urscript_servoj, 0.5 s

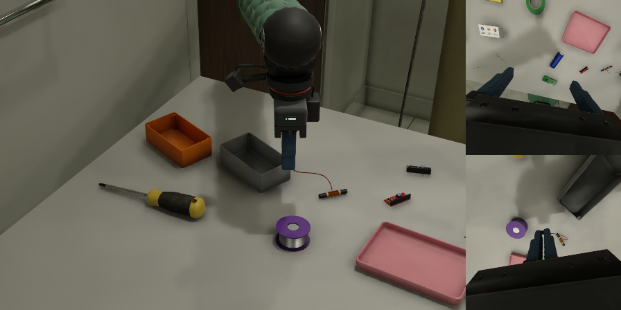R joints 40 22 -37 83 39 -102 97, 869 -181 898, 3 2 -100, -91 -42 -3, 5. L joints 63 40 -66 99 70 -98 53, 805 193 1050, 0 0 -100, 0 -100 0, 110. Torso joints 842. Camera 1764 177 1562, -74 -38 -56, -44 90 -2
servoj([0.6981, 0.3809, -0.6458, 1.4410, 0.6858, -1.7769, 1.6912]) # right
rq_move(243) # right
servoj([1.0965, 0.7006, -1.1496, 1.7221, 1.2225, -1.7132, 0.9186]) # left
rq_move(0) # left
set_torso([0.842])

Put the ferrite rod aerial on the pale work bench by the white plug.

servoj([0.7227, 0.3635, -0.6587, 1.2372, 0.6600, -1.6703, 1.5839]) # right
rq_move(244) # right
servoj([1.0965, 0.7015, -1.1492, 1.7241, 1.2228, -1.7137, 0.9196]) # left
